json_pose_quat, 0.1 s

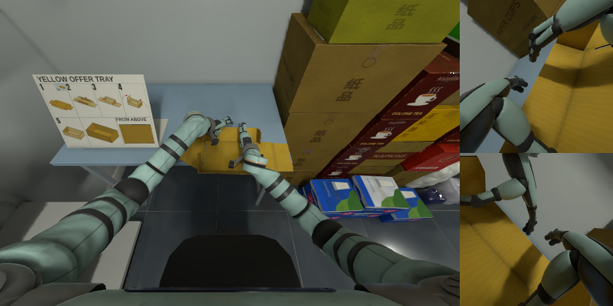R 565 -52 837, 55 6 -83, 83 8 55, 81, tips 9 -31 89, 18 110 90, 4 110 91. L 603 35 836, 13 -10 -99, -80 58 -16, 81, tips 13 31 89, 18 -111 89, 3 -111 91. Base. Head 0 49. Camera 125 1 1371, 57 0 -82, 0 -100 0
{"right": {"position": [0.565, -0.052, 0.837], "rotation": [0.194, 0.643, 0.708, 0.216], "gripper": 0.081, "thumb": [0.009, -0.031, 0.089], "index": [0.018, 0.110, 0.090], "middle": [0.004, 0.110, 0.091]}, "left": {"position": [0.603, 0.035, 0.836], "rotation": [0.034, -0.451, 0.889, -0.075], "gripper": 0.081, "thumb": [0.013, 0.031, 0.089], "index": [0.018, -0.111, 0.089], "middle": [0.003, -0.111, 0.091]}, "base": [0.000, 0.000, 0.000], "head": [0.002, 0.850]}

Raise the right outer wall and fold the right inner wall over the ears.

{"right": {"position": [0.567, -0.055, 0.828], "rotation": [0.208, 0.640, 0.704, 0.228], "thumb": [0.009, -0.036, 0.084], "middle": [0.003, 0.110, 0.091]}, "left": {"position": [0.595, 0.035, 0.819], "rotation": [0.041, -0.449, 0.888, -0.086]}}
